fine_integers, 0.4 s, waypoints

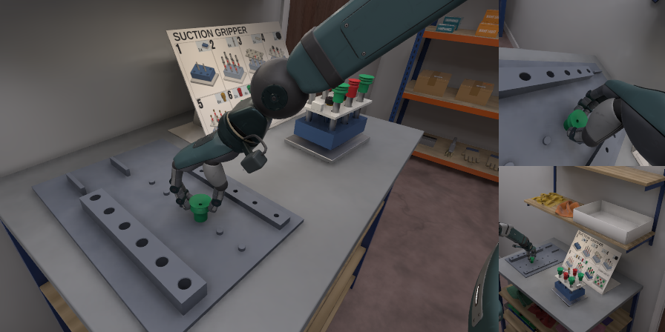R 540 287 45, 0 0 -100, 87 49 0, 27, tips 16 24 124, 24 66 125, 6 67 125. Base. Camera 224 507 365, 57 -62 -54, -71 -70 5
53998,28693,4530,15883,27086,75,2735,1557,2408,12380,2377,6611,12497,625,6674,12508,0,0,0

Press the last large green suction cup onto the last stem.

54059,28175,6255,15960,27052,12,1235,1728,4849,11631,2184,5406,12194,616,5372,12009,2,-2,1
